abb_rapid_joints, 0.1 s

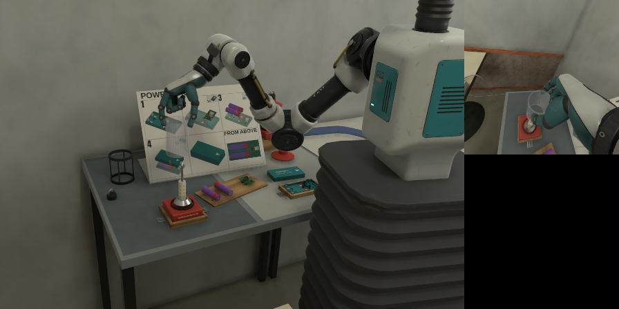R joints 24 27 127 38 -101 43, 486 -248 281, 9 40 -91, 98 -19 1, 33, tips 15 15 124, 15 82 125, 7 45 63, -10 42 56, -22 42 51. Torso joints 381. Base. Camera 552 778 658, -19 -89 -41, -98 18 4
MoveAbsJ [24.3,27.3,127.5,38.1,-100.7,42.9], vmax, fine, tool0;
g_MoveTo 33.4;
Set_thumb [15.0,15.1,124.2];
Set_index [15.3,82.3,125.4];
Set_middle [6.7,44.6,62.7];
Set_ring [-10.5,42.1,55.9];
Set_little [-22.1,42.2,50.7];
Set_torso [381.1];
Set_base [0.0,0.0,0.0];

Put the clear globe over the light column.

MoveAbsJ [18.9,28.0,128.0,37.9,-95.7,42.6], vmax, fine, tool0;
g_MoveTo 18.0;
Set_thumb [15.9,26.9,122.6];
Set_index [15.3,71.0,124.7];
Set_middle [6.7,44.1,63.3];
Set_ring [-10.7,42.4,55.8];
Set_little [-21.6,42.2,50.6];
Set_base [0.1,0.0,0.0];
